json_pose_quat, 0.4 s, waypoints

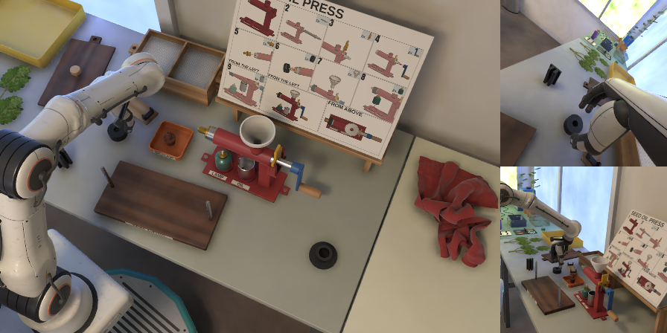R 500 247 64, -1 0 -100, -26 97 0, 66, tips 21 23 176, 34 110 178, 9 110 178, -14 57 94, -31 55 84. Base. Camera 127 -540 1307, 36 29 -89, 62 -78 0
{"arm": {"position": [0.500, 0.247, 0.064], "rotation": [0.003, 0.132, -0.991, -0.002], "gripper": 0.066, "thumb": [0.021, 0.023, 0.176], "index": [0.034, 0.110, 0.178], "middle": [0.009, 0.110, 0.178], "ring": [-0.014, 0.057, 0.094], "little": [-0.031, 0.055, 0.084]}, "base": [0.000, 0.000, 0.000]}

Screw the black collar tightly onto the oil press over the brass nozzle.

{"arm": {"position": [0.500, 0.248, 0.038], "rotation": [0.003, 0.132, -0.991, -0.001], "gripper": 0.050, "thumb": [0.022, 0.037, 0.175], "index": [0.033, 0.102, 0.177], "middle": [0.009, 0.103, 0.176], "ring": [-0.014, 0.057, 0.091], "little": [-0.029, 0.055, 0.082]}}
